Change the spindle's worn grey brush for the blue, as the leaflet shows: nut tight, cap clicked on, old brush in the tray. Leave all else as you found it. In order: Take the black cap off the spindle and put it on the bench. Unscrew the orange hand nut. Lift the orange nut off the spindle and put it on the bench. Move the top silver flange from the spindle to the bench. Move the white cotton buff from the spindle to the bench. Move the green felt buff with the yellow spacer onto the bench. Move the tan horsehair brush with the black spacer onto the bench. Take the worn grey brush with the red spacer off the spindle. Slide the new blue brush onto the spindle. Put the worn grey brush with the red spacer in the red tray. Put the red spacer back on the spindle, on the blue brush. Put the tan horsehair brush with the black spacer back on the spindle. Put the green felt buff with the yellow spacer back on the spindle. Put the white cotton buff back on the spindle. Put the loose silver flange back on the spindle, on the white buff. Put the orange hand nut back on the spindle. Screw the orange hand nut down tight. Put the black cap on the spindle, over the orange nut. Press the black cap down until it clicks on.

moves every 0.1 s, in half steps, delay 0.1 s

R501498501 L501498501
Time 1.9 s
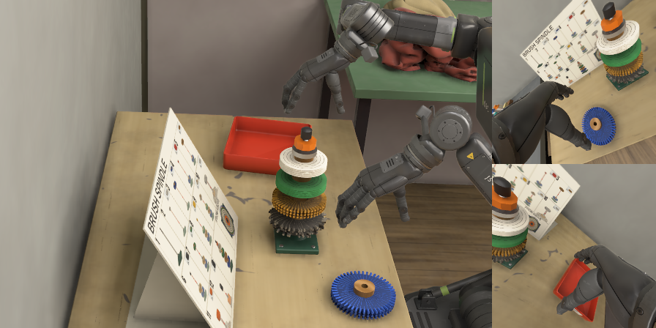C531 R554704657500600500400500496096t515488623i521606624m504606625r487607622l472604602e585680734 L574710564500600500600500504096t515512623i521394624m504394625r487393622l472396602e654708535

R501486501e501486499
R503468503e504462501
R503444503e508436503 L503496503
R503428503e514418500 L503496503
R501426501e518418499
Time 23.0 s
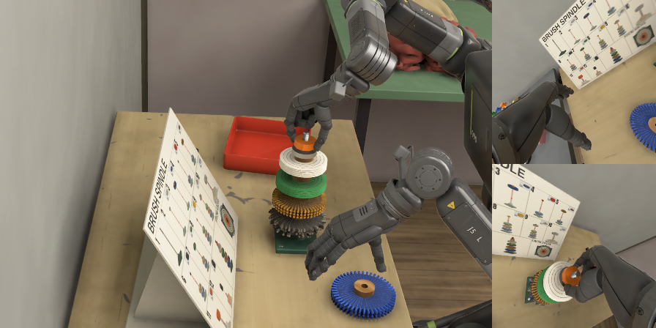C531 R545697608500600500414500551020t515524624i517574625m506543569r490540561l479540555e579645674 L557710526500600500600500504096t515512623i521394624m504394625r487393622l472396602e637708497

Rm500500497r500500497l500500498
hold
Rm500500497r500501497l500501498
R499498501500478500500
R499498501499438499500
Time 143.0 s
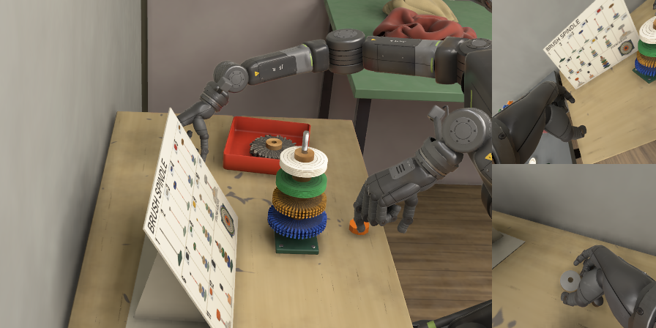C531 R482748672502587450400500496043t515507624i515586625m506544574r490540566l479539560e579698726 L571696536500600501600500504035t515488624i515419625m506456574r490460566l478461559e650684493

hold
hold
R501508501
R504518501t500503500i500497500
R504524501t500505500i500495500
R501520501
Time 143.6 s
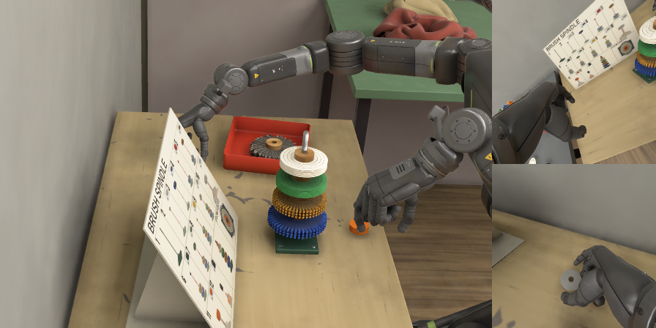C531 R483751672502587450400500496040t515509624i515584625m506544574r490540566l479539560e579700726 L571696536500600501600500504035t515488624i515419625m506456574r490460566l478461559e650684493

R501510501t500504500i500496500
Rt500501500i500499500
Rt500503500i500495500
Rt500510499i501488499m500500498r500500498l500501498
Rt501517498i502482497m500500497r500500497l501500497
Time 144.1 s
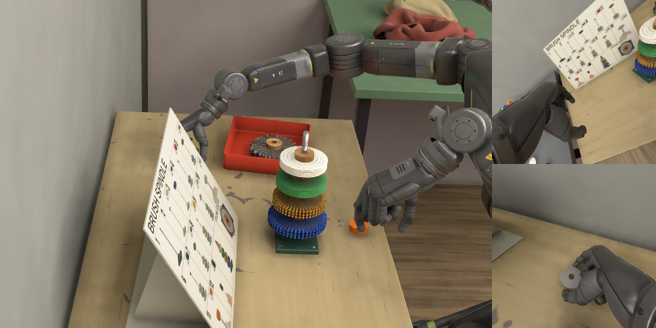C531 R483753672502587450400500496031t515515624i515577625m506544573r490540566l479539559e579701725 L571696536500600501600500504035t515488624i515419625m506456574r490460566l478461559e650684493

Rt501516498i502484497m500500497r500500497l501500497
Rt500518497i501483497m500500497r500500497l501500497
Rt500518497m500500497r500500497
Rm500500497r500500497l500500498
Rm500500497r500500497l500500498
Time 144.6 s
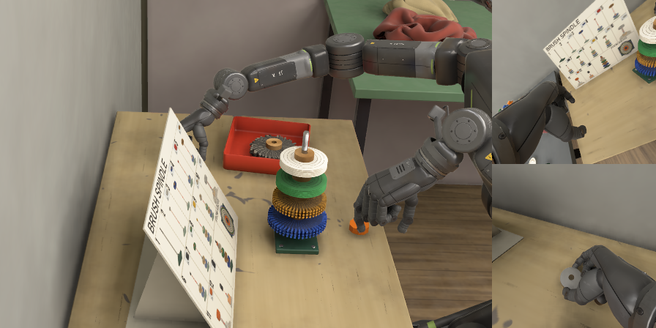C531 R483753672502587450400500496028t515516624i515575625m506544568r490540561l479539555e579701725 L571696536500600501600500504035t515488624i515419625m506456574r490460566l478461559e650684493

hold
R503490500m500500497r500501497l500501498
R504470499
R513446487
R530426470m500501498r499501499l500501499
R548420455
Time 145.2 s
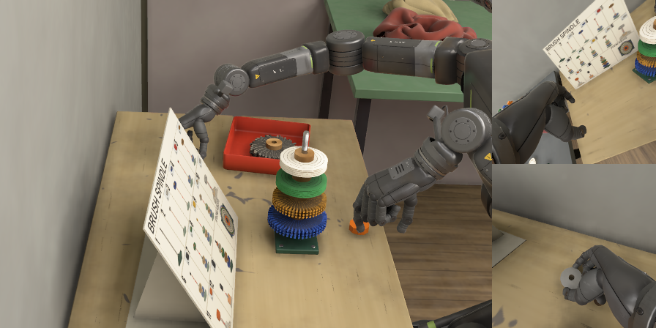C531 R484746670502587450400500496028t515516624i514575625m507544564r490540557l479540552e580696728 L571696536500600501600500504035t515488624i515419625m506456574r490460566l478461559e650684493

R558416445
R559418443r500502499l500501499e508444520
R558416442
R561418442
R561416442
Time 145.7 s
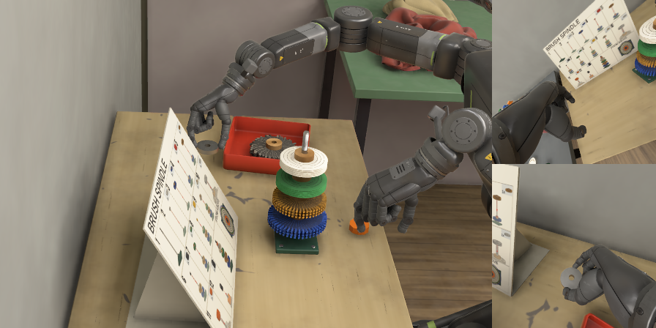C531 R498726656502587450400500496029t515516624i514575625m507545563r490543556l478542551e582682733 L571696536500600501600500504035t515488624i515419625m506456574r490460566l478461559e650684493

R561416442
R559416441
R559418441
R559418443
R561418442
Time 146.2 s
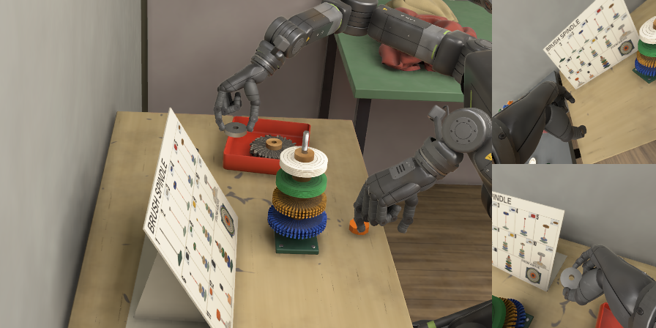C531 R513706641502587450400500496029t515516624i514575625m507545563r490543556l478542551e582671731 L571696536500600501600500504035t515488624i515419625m506456574r490460566l478461559e650684493

R561418442
R562424441e496446467
R566428436
R572446431
R576466426
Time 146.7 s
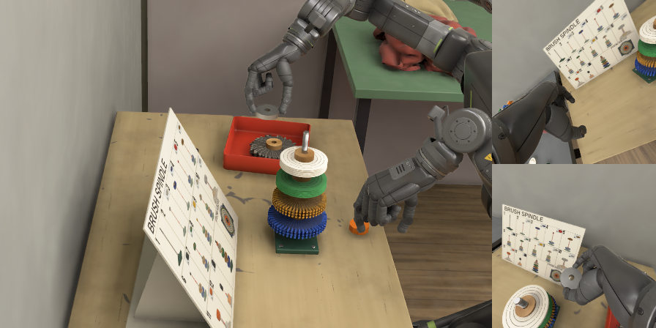C531 R529687624502587450400500496029t515516624i514575625m507545563r490543556l478542551e580659722 L571696536500600501600500504035t515488624i515419625m506456574r490460566l478461559e650684493

R572484431
R562494441
R544504459
R527516479
R513520493
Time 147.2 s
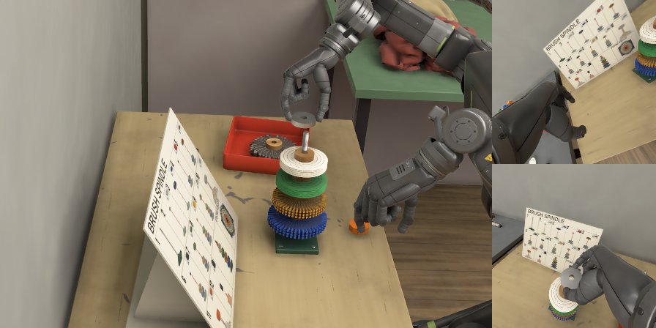C531 R544685609502587450400500496029t515516624i514575625m507545563r490543556l478542551e578654713 L571696536500600501600500504035t515488624i515419625m506456574r490460566l478461559e649685493

hold
R501500501
hold
hold
R503498503
